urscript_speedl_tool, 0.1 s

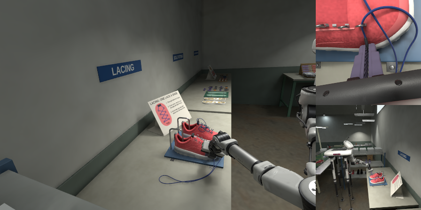R 235 575 768, -9 77 63, 93 29 -23, 4. Base. Camera 639, -3 32 95, 100 9 0

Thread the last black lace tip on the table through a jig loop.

speedl(in_tool([0.000, 0.000, 0.000, 0.00, 0.00, 0.00]), a=5)
rq_move(212)
set_base([0.000, 0.000, 0.00])
